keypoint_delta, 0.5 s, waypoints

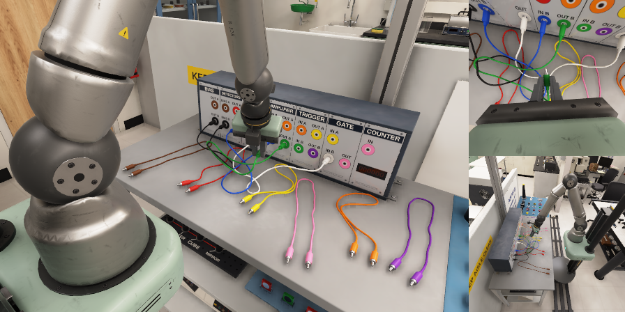R 69 382 636, 12 93 36, 94 0 -34, 12. Base. Camera 1306, 0 53 85, 100 -1 0

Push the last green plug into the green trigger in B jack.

R581511542537499490510499488
